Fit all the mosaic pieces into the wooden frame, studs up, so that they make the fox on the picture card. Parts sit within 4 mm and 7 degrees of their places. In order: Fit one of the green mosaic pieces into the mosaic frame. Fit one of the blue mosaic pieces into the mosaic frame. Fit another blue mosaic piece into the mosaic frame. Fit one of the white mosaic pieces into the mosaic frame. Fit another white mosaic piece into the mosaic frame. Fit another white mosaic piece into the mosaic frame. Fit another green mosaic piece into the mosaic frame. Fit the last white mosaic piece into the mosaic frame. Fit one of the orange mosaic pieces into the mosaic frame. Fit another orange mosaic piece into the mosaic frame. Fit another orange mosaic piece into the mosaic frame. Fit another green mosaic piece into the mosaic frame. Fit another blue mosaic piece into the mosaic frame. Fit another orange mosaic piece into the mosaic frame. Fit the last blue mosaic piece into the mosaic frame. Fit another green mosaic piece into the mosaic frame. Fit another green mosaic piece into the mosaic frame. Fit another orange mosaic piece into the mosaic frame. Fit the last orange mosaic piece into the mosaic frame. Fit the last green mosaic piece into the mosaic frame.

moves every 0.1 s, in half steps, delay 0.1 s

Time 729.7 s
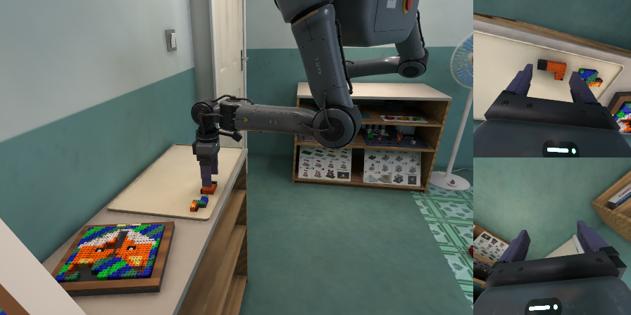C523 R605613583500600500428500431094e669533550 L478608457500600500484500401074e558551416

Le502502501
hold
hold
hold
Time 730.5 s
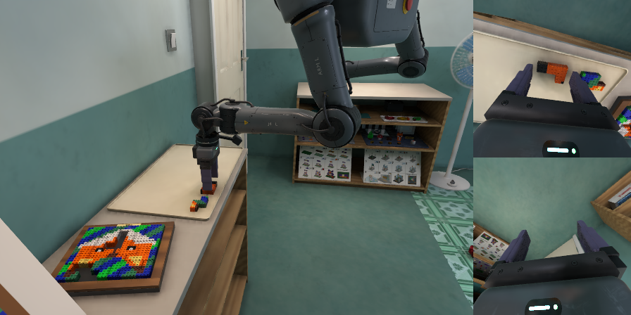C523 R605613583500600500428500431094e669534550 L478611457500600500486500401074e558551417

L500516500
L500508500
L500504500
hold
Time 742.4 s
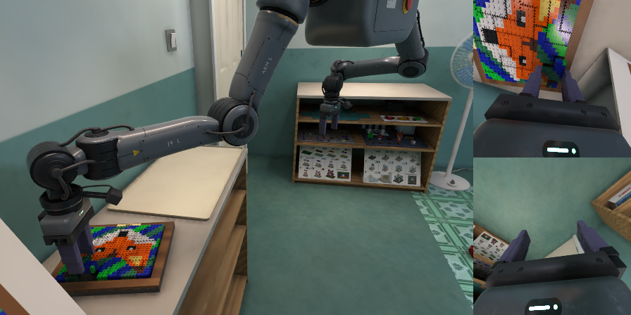C523 R605613583500600500428500431094e669533550 L421605366500600500504500400041e498547413

L500508500
L500514500
L499514502
L500514500
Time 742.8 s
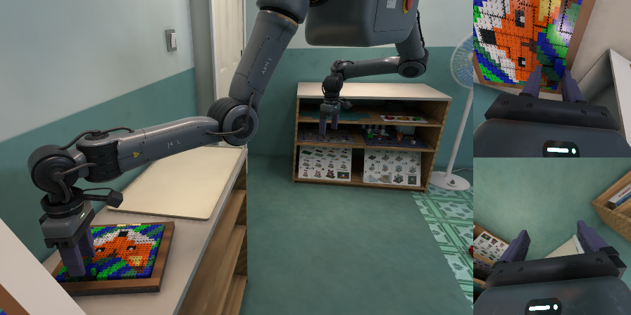C523 R605613583500600500428500431094e669533550 L421607366500600500505500400041e497547413

L500512500
L500512500
L500508500
L500504500
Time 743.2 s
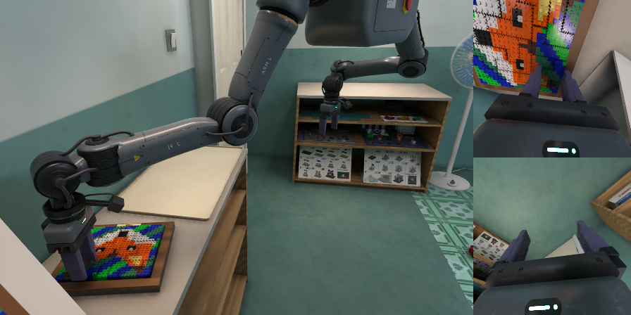C523 R605613583500600500428500431094e669533550 L421610366500600500505500400041e497547413

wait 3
L500500500500500500510
L500500500500500500505
hold
hold
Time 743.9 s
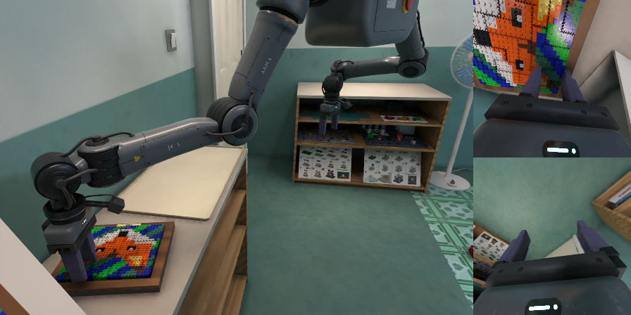C523 R605613583500600500428500431094e669533550 L421610366500600500505500400041e497547413

hold
hold
hold
hold
L500490500
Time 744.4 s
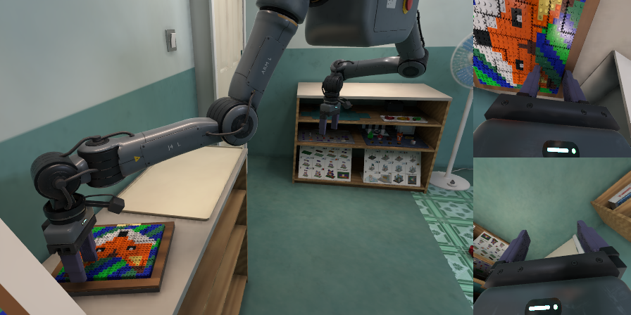C523 R605613583500600500428500431094e669533550 L421610366500600500505500400046e497547413

L500478500500500500540
L503462502500502500540
L510448506500504500540
L530442516500508500540
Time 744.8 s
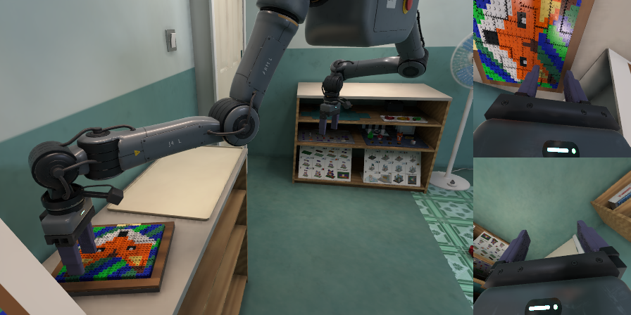C523 R605613583500600500428500431094e669533550 L421604366500600500504500400057e498547413

L550442529501514498530
L569446541501520498500
L577448543500522500500
L570454539501520498500e560518521
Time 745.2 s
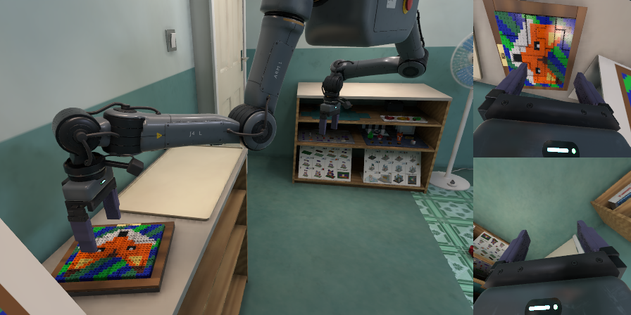C523 R605613583500600500428500431094e669533550 L433591373500600500491500400094e508552418

L554460531501516498500e544512513
L532468520501510498500e524506510
L515480510501504498500
L505490503
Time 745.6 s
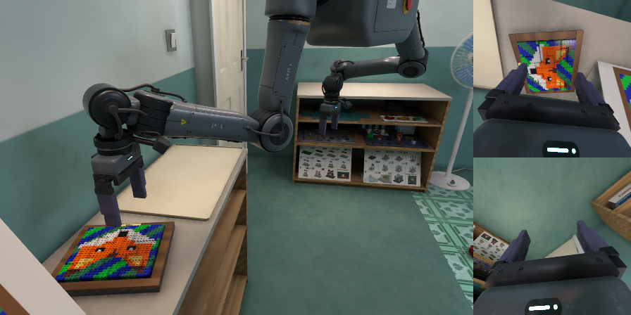C523 R605613583500600500428500431094e669534550 L443582379500600500481500402094e519555422

L502494501
hold
hold
hold
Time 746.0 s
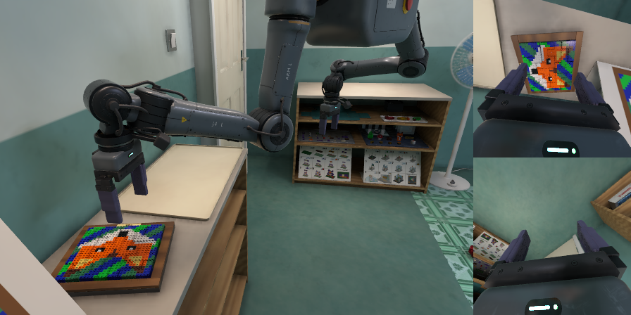C523 R605613583500600500428500431094e669533550 L444581380500600500481500402094e519555422

hold
hold
hold
hold
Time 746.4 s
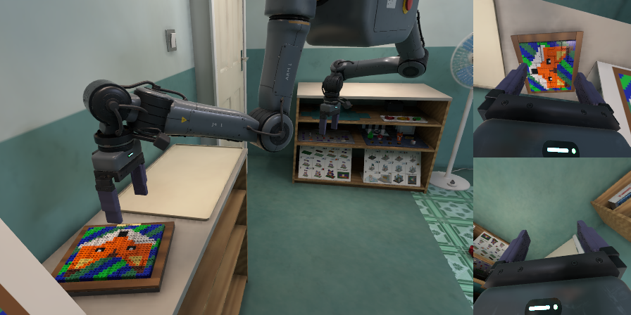C523 R605613583500600500428500431094e669533550 L444581380500600500481500402094e519555422

hold
hold
hold
hold
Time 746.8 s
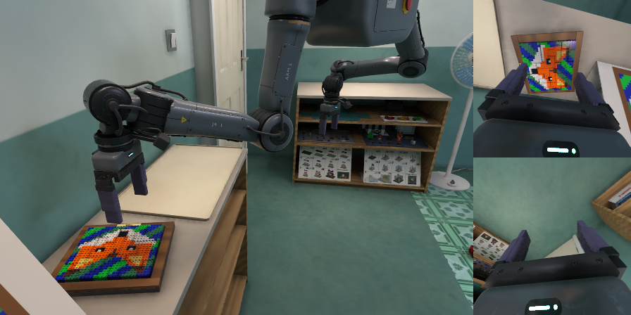C523 R605613583500600500428500431094e669533550 L444581380500600500481500402094e519555422

done
